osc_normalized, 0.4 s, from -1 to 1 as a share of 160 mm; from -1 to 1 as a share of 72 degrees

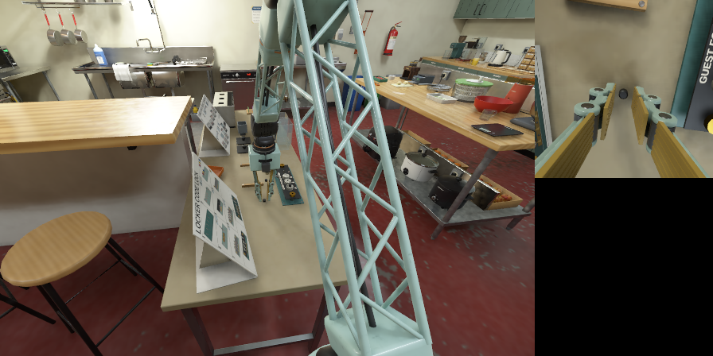R 707 -208 37, 0 0 -100, -38 -92 0, 26. Base. Head -31 36. Camera 55 165 680, 69 -41 -59, -51 -86 0

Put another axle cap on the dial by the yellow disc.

[0.002, -0.001, -0.054, 0.000, 0.000, 0.000, 0.70, 0.000, 0.000, 0.000, 0.000, 0.000]
